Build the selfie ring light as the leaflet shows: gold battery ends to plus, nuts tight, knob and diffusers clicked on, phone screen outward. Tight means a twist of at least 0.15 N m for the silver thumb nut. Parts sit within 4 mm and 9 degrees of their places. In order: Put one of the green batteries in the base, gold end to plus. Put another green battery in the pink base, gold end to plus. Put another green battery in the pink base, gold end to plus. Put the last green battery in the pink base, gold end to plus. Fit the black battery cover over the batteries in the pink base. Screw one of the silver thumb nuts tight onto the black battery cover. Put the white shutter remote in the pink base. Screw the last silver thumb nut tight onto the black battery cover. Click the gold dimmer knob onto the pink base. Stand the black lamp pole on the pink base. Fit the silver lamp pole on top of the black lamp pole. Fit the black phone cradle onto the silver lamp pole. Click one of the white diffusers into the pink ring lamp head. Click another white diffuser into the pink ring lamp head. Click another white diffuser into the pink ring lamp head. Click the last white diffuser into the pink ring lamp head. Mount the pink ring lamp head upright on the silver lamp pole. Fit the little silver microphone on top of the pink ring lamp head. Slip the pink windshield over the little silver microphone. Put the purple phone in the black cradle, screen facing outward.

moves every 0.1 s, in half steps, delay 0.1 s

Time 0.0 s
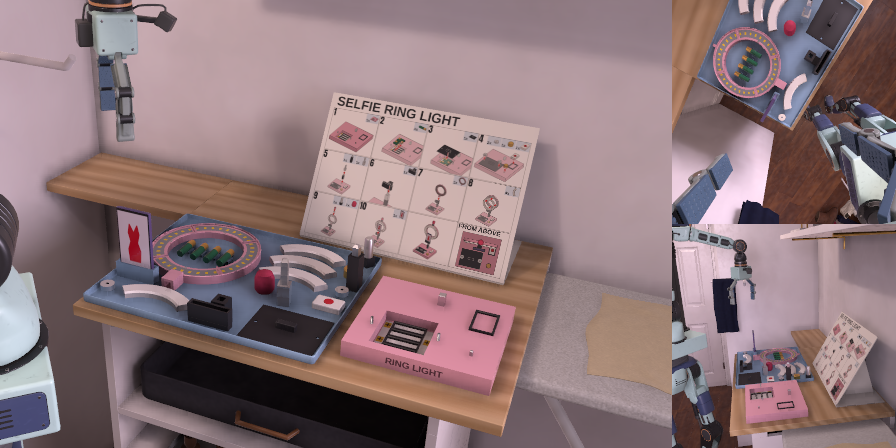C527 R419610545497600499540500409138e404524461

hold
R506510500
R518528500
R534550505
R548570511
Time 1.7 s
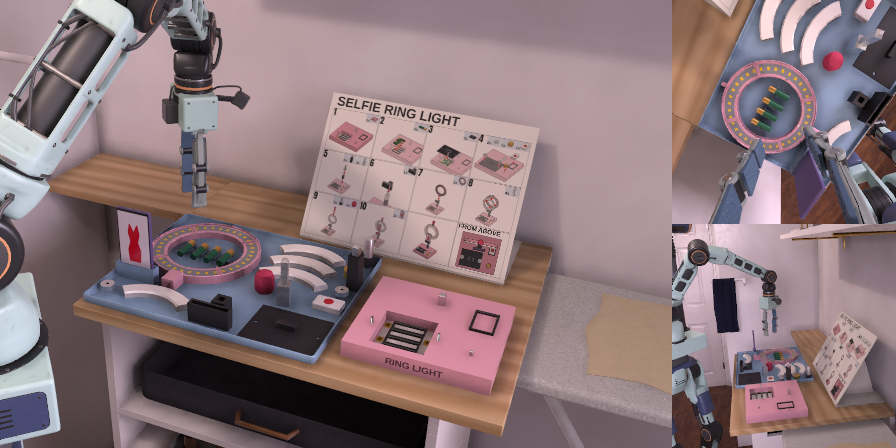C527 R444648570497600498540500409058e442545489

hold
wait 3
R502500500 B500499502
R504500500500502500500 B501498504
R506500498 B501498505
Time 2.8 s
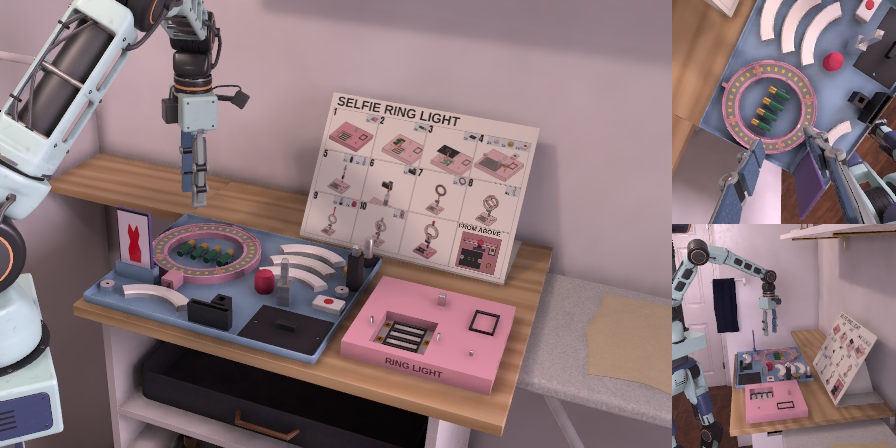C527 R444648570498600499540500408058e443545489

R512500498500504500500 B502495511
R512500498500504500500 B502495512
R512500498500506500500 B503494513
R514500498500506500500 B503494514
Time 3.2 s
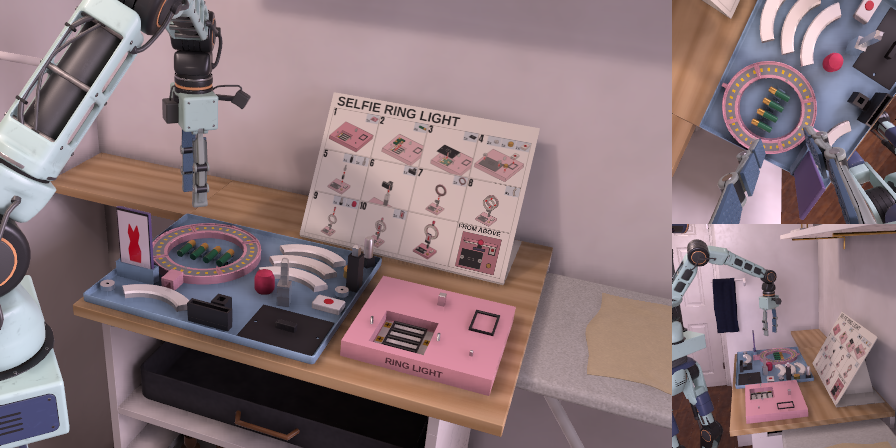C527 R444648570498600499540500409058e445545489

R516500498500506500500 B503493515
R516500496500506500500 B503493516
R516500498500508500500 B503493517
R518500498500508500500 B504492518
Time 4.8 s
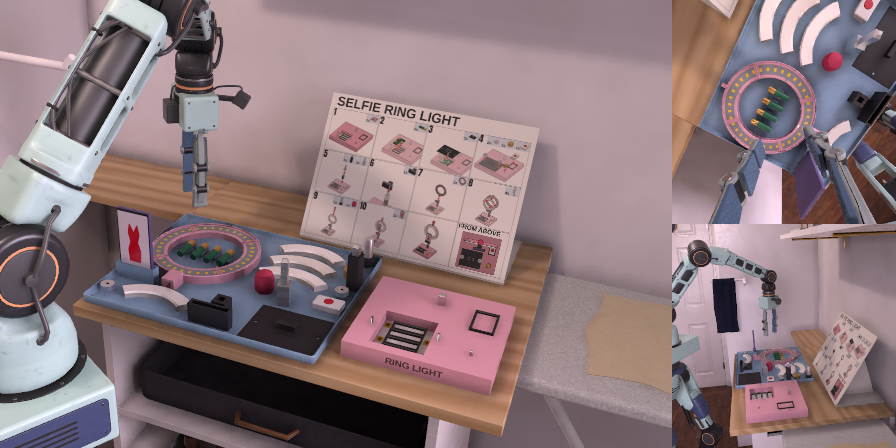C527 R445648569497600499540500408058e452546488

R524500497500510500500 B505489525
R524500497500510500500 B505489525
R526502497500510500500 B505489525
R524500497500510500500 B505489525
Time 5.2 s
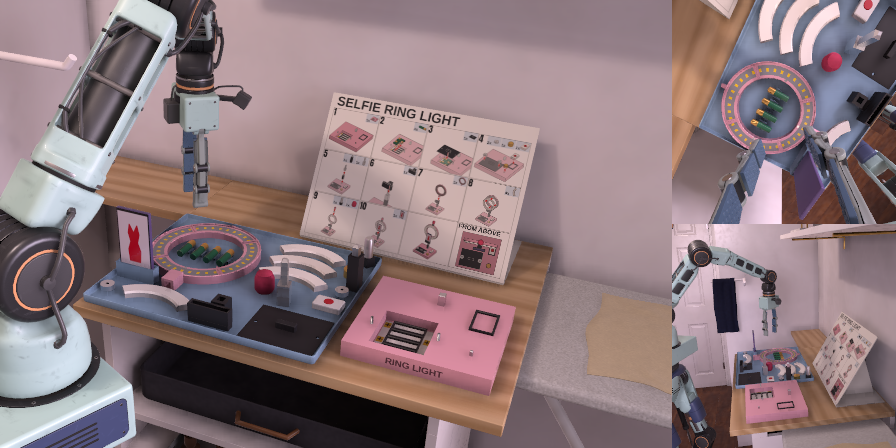C527 R445648569497600499540500408058e454546488

R524500499500510500500 B505489525
R524500497500510500500 B505490525
R524500497500510500500 B505490524
R522500499500510498500 B505489524
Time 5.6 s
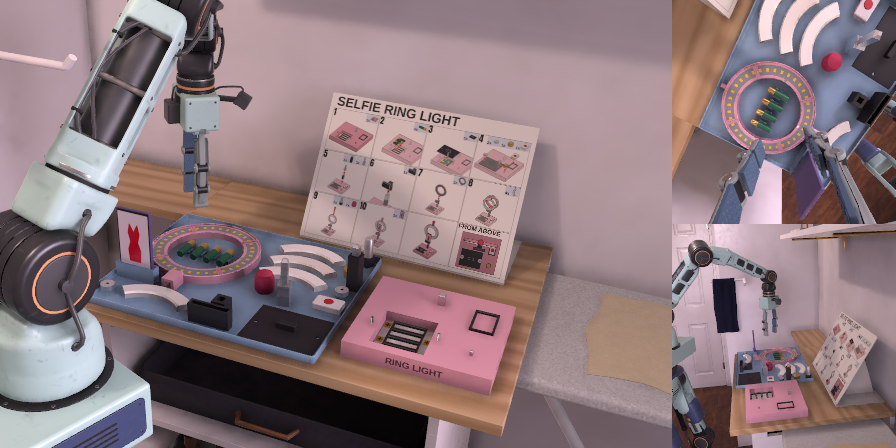C527 R445648569497600499540500408058e456546489

R524500497500508498500 B505489524
R524500497500508500500 B505490523
R522500499500510500500 B505490523
R520500498500510500500 B504491522
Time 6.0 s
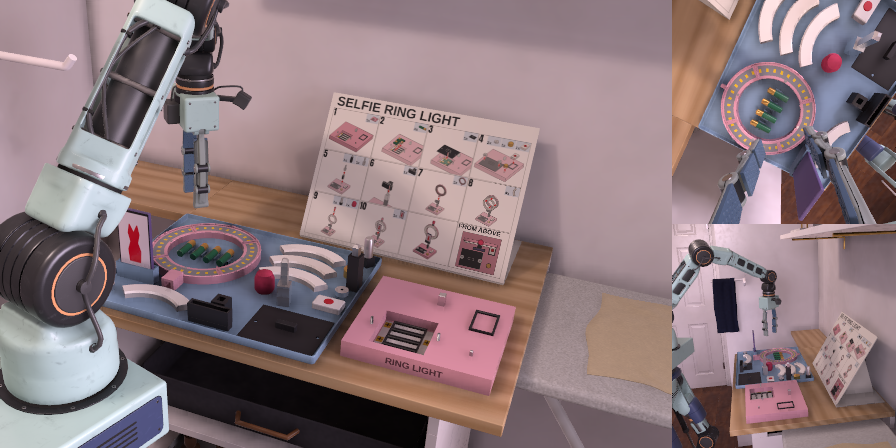C527 R445648569497600498540500408058e458545489

R520500496500508500500e512500492 B504491522
R520500496500508500500 B504491521
R520500498500508500500 B504491520
R518500498500508500500 B504491519
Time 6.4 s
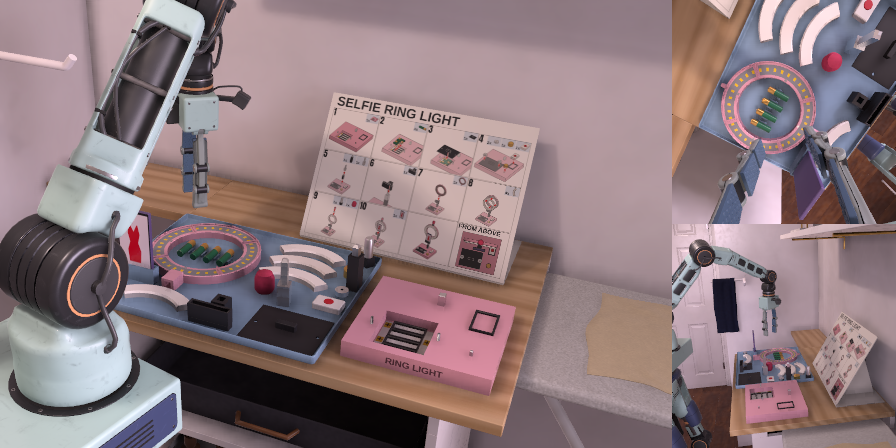C527 R445648569497600498540500408058e460545490

R518500498500506500500 B504492518
R518500498500506500500 B504493517
R518500498500508500500 B503493517
R514500498500506500500 B503493516
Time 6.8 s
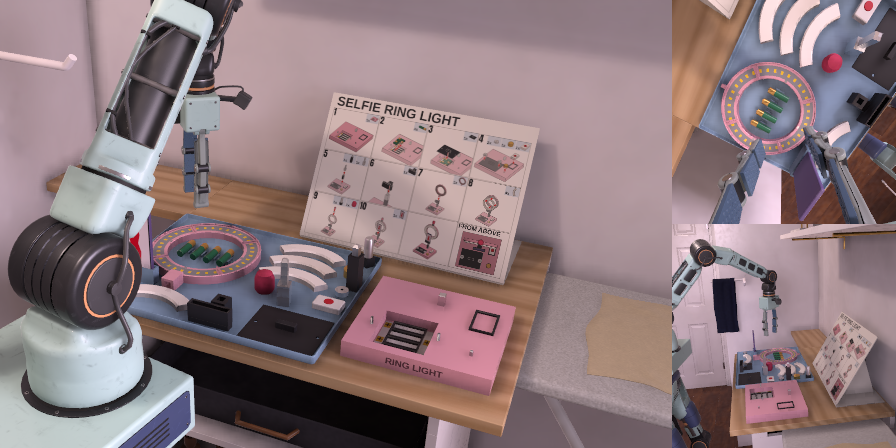C527 R445648570497600498540500408058e462545490

R514500496500506500500 B503494514
R514500498500506500500 B503494513
R512500500500504500500 B502495512
R510498498500504500500 B502495511
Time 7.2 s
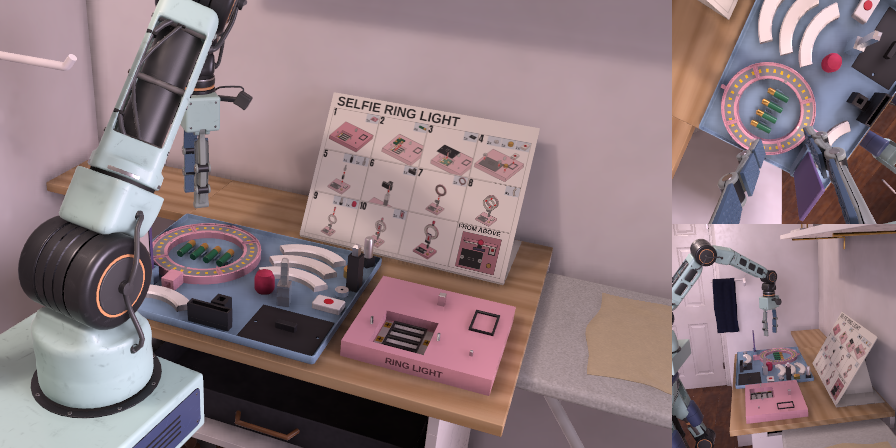C527 R445648569497600498540500408058e463545490

R508500498500504500500 B502496510
R508500498 B502496509
R508500500500502500500 B501497507
R506500500500504500500 B501497506
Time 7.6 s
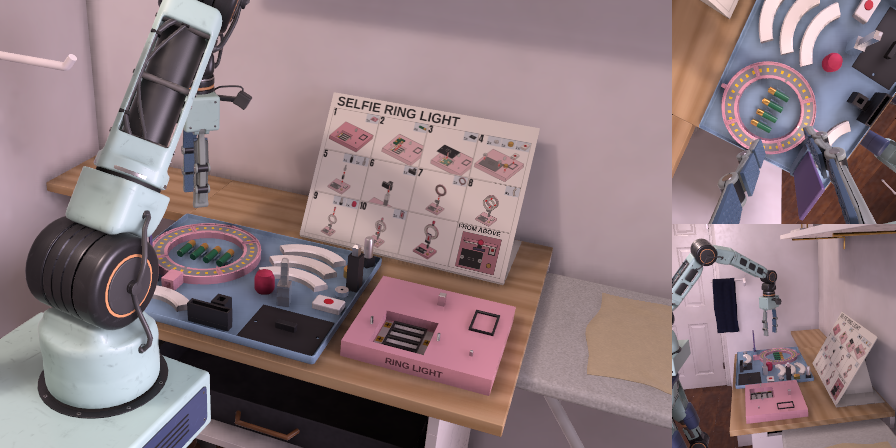C527 R445648569497600499541500409058e463545490

R504500498 B501498505
B501498504
R502500500
hold
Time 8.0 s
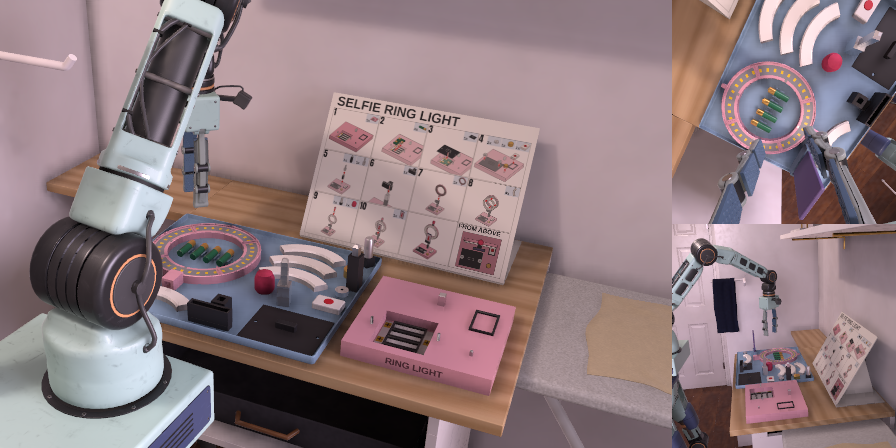C527 R445648569497600499540500408058e464544490

hold
hold
R504514504500502500500
R508532510500510500500
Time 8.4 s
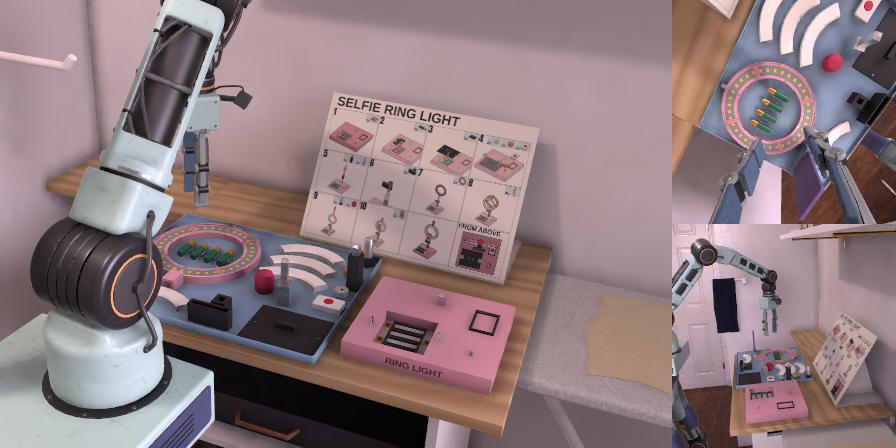C527 R445649570497600499540500408058e464545491

R512544516500532498500
R514550518500554498500
R514554518500566498500
R516556518502570496500
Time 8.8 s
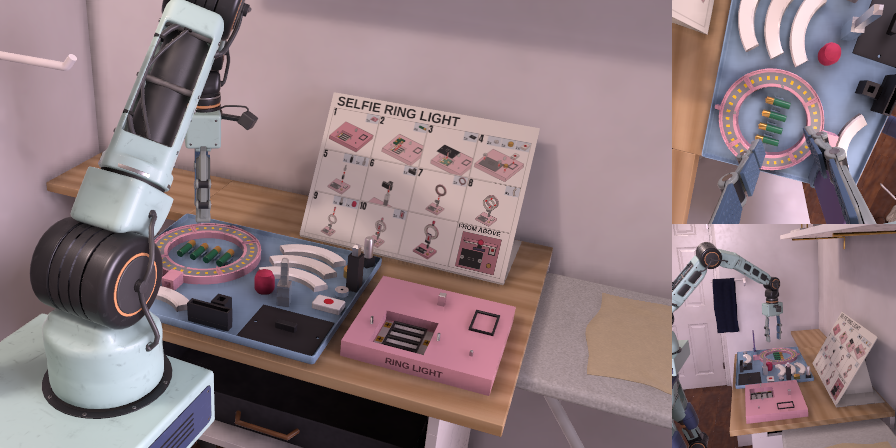C527 R448659573498600499506499400058e463549497

R514552516502564496500
R512546514502554498500
R508538510502534498500e500518518
R504530504500516498500
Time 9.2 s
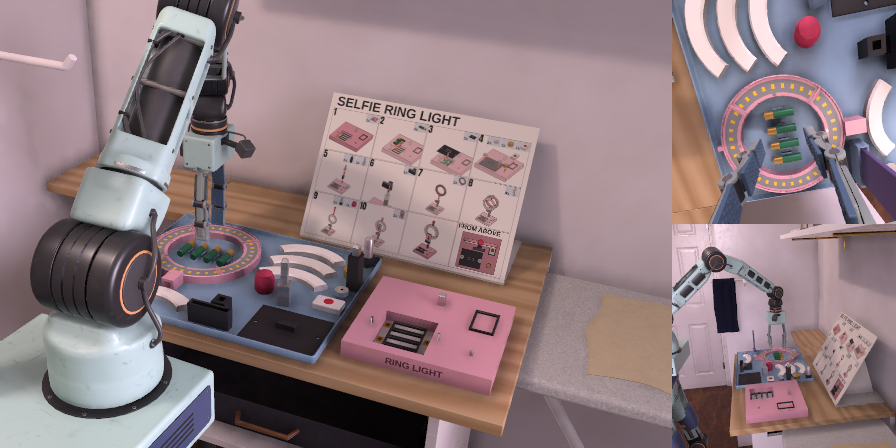C527 R450670576499600500467500406058e460554502

R502516500500506500500
hold
hold
hold
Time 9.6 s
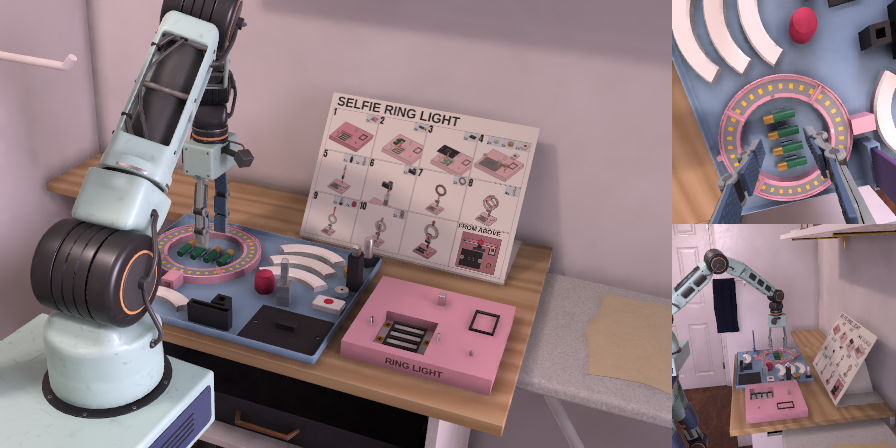C527 R451672576499600500464500407058e461555503

R500512500
R500526500
R500534500
R500532500
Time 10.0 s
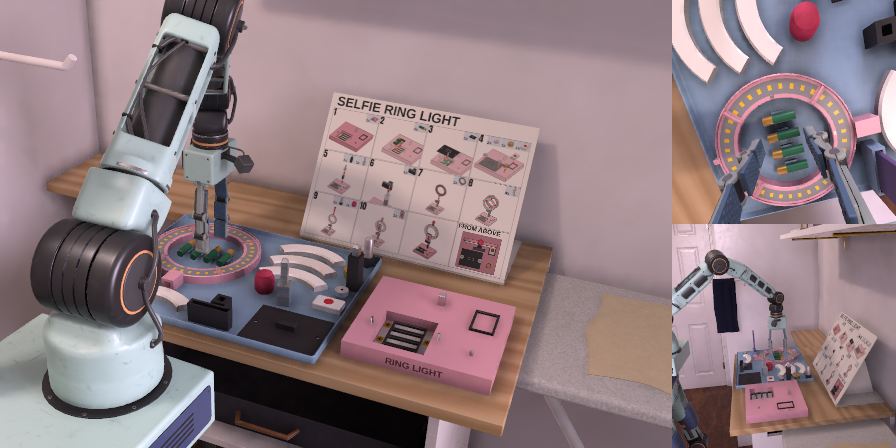C527 R451676577499600500464499407058e461557505

R500526500
R500518500
R500508500
hold
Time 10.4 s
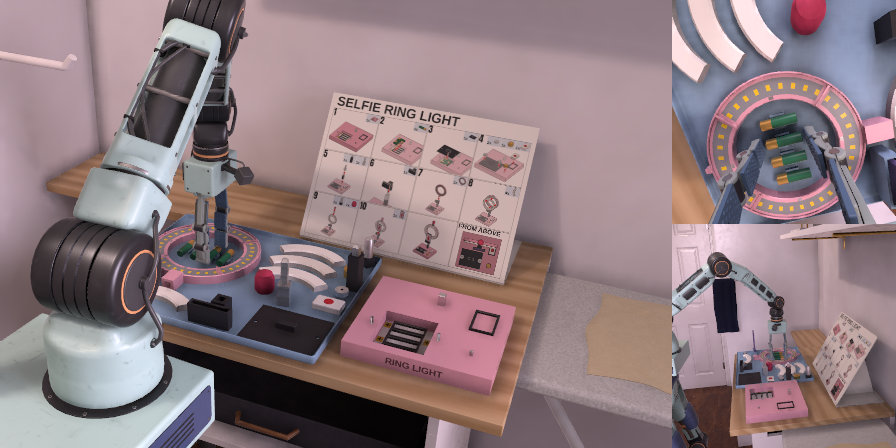C527 R451681577499600500464499407058e461559506

hold
R500500500500500498460
R500500500500500498460
R500500500500500500460
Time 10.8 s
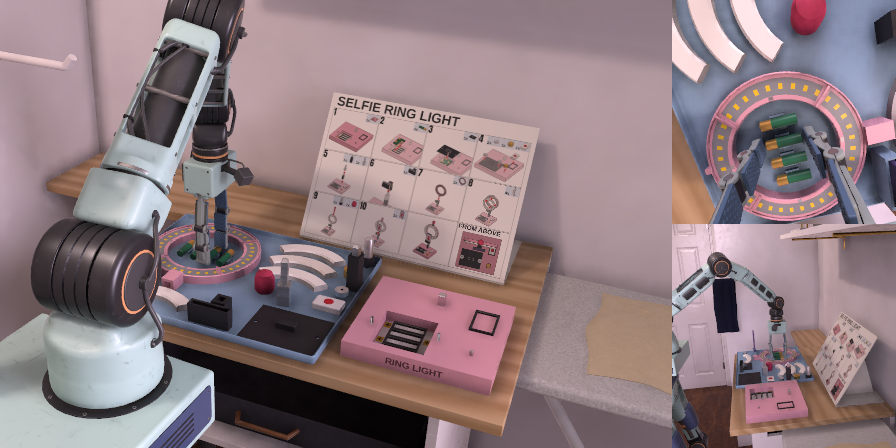C527 R451681576500600500464500407050e460558506

R502500500500500500490
R500500500500500500490
R500500500500500500490
hold
R500500500
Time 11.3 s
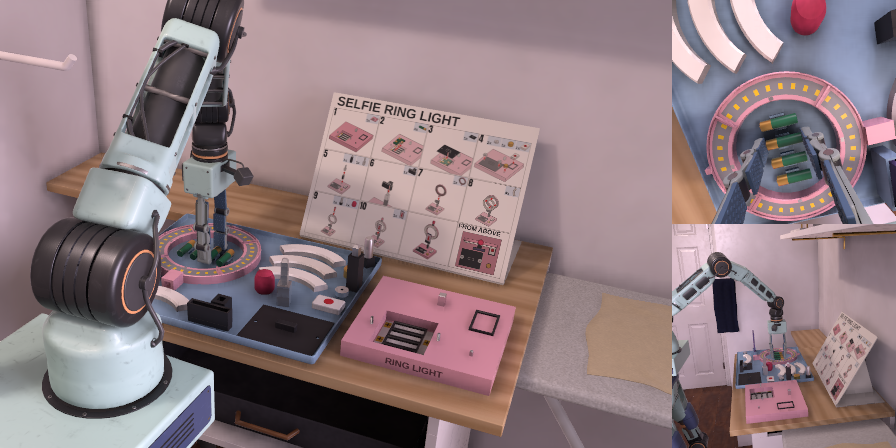C527 R451681576500600500464500407049e460558506

hold
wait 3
R500488500
R500474500
R500460500
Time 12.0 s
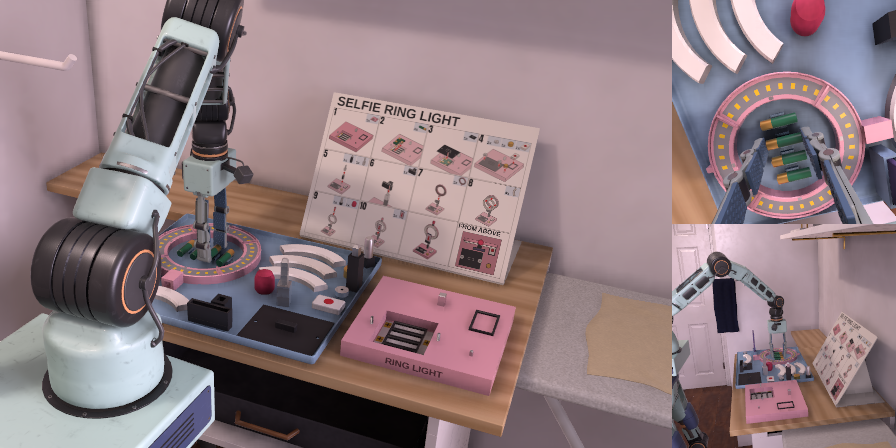C527 R451678576500600500464500407049e460557505

R500448500
R502426498500498500500
R510412494500494500500
R532418481500484500500e519464454
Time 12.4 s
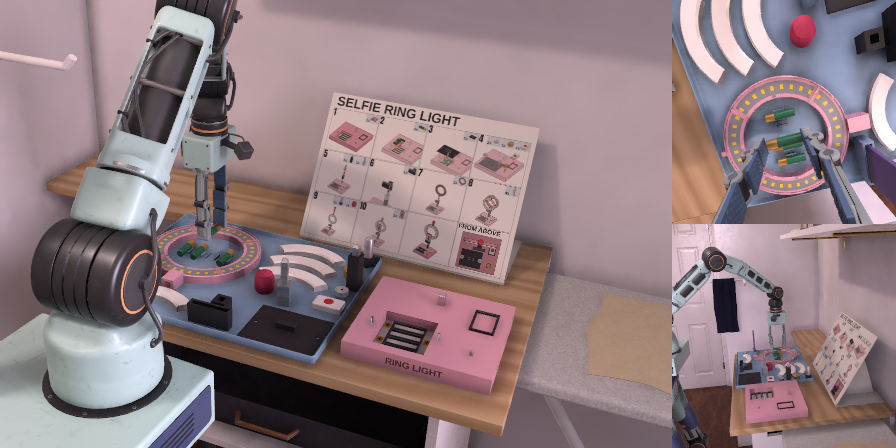C527 R451663576500600501466501406049e459550499

R559438463498472500500
R579468450498462502500
R587490446498456502500
R591500442498454500500
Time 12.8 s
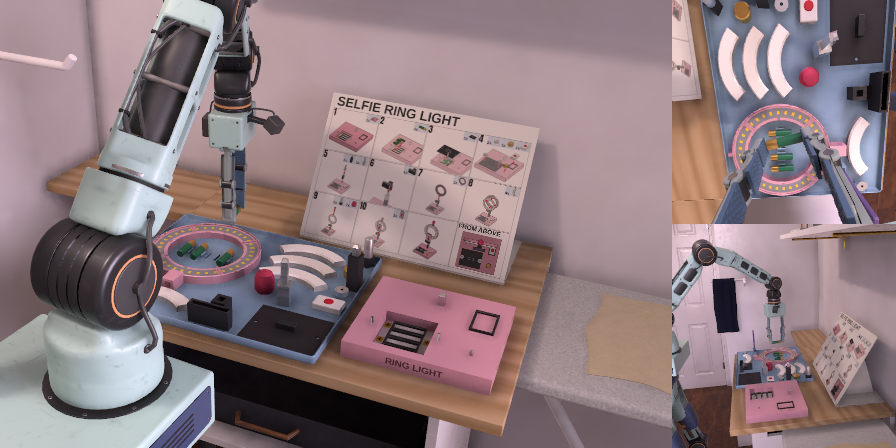C527 R467654566500600500492500400049e467544488

R591500442500454500500
R591500442500454500500e543488453
R591500444498454500500e543492455
R589500444498454500500e539496457
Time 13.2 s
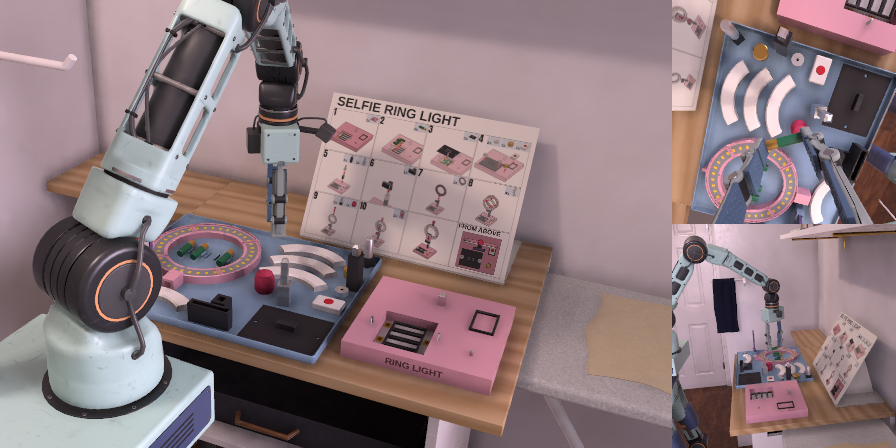C527 R487654554500600501526501404049e476541477

R589502442498454498500e537498457
R591500442500454498500
R591500444500454500500
R593500442498454500500
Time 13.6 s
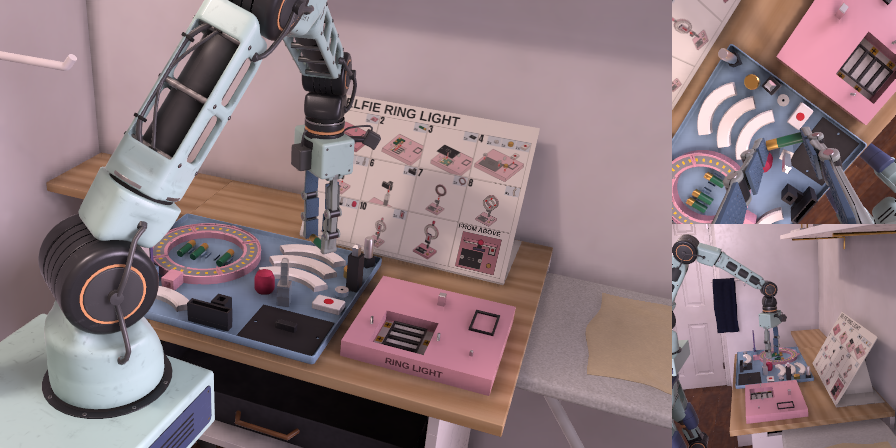C527 R506654542500600501557501418049e484541468

R591500442498454500500
R591500442500454500500
R591504444500454498500e541514457
R587516446500456498500
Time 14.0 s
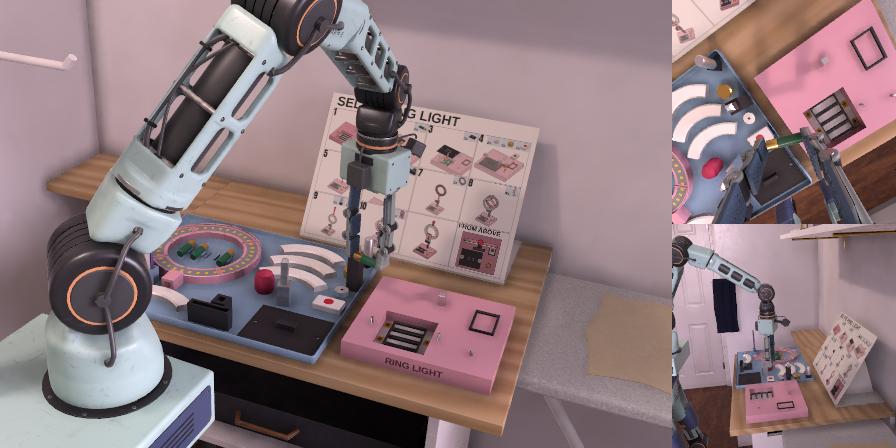C527 R526655529500600501582501443049e492543459

R579534450500460500500
R559554463500470500500
R537568477500482498500
R516558490500492498500
